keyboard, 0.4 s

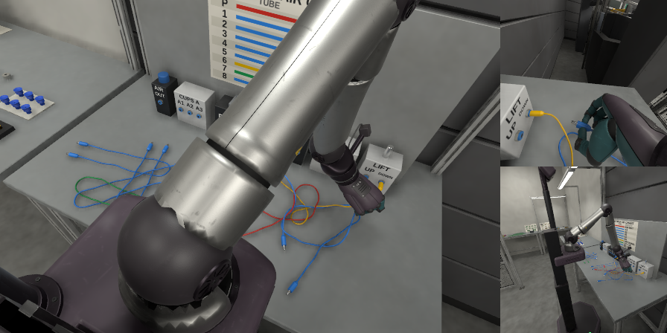R 345 618 422, 29 92 26, 68 0 -73, 1, tips 18 34 106, 19 56 108, 7 45 63, -10 43 56, -22 42 51. Base. Camera 1584, 5 76 65, 100 -7 0

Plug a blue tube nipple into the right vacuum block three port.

> a26 f16 w56 q15 x1
